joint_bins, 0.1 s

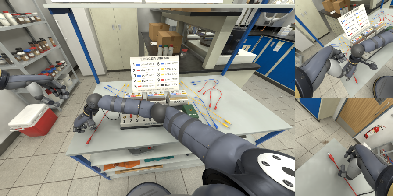R joints 66 -5 -72 66 75 -63 -25, 506 199 50, -1 -1 -100, 5 100 -1, 15, tips 17 26 106, 17 68 108, 6 44 74, -10 40 66, -21 40 59. L joints 80 60 -53 107 99 -77 24, 501 201 303, -17 -30 -94, -87 50 0, 26, tips 15 -26 124, 21 -67 125, 4 -67 125, -12 -68 122, -28 -70 109. Torso joints 712. Base. Head -19 43. Camera 129 -27 569, 69 -24 -68, -33 -94 0

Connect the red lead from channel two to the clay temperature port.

129 127 126 125 130 129 127 40 128 128 128 128 128 128 128 128 128 128 128 128 128 128 128 128 128 128 128 128 128 128 68 128 128 128 128 128 128 128 128 128 128 128 128 128 128 128 128 128 128 128 128 128
